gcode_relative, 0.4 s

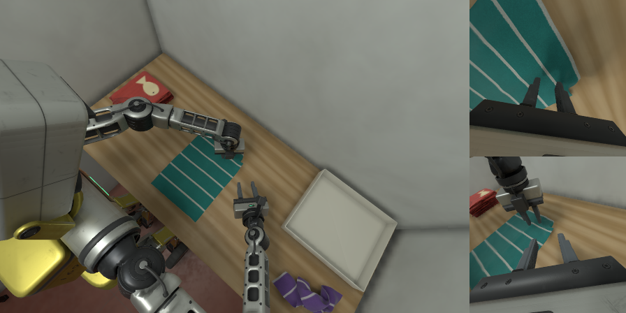R 407 -268 894, 61 62 -49, 71 -71 -1, 40. L 477 -126 823, 0 0 -100, 68 -73 0, 30. Base. Camera 216 -298 1653, 31 17 -94, 64 -77 8

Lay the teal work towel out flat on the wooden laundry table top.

T1 G91 G1 X-3.0 Y1.6 Z-0.4 A1.8 B-1.8 C-0.2 S40.0
T2 G91 G1 X2.4 Y-1.7 Z-12.3 A0.0 B0.1 C1.4 S30.2
